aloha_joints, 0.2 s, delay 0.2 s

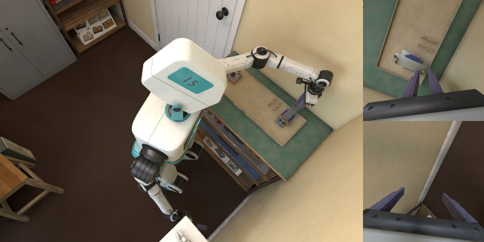R joints -10 0 24 52 -107 27 8, 344 -300 412, 62 14 -77, -78 11 -61, 128. L joints 89 48 -86 51 -93 92 -166, 571 465 903, 0 0 -100, -19 98 0, 28. Torso joints 328. Base. Camera 257 -356 2038, -18 37 -91, 90 44 0
[1.555, 0.844, -1.499, 0.891, -1.616, 1.609, -2.904, 0.22, -0.171, -0.003, 0.413, 0.909, -1.867, 0.465, 0.139, 1.00, 0.328, 0.000, 0.000, 0.000]

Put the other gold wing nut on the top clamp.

[1.535, 0.844, -1.486, 0.896, -1.628, 1.600, -2.200, 0.30, -0.171, -0.003, 0.412, 0.910, -1.868, 0.464, 0.140, 1.00, 0.327, 0.000, 0.000, 0.000]
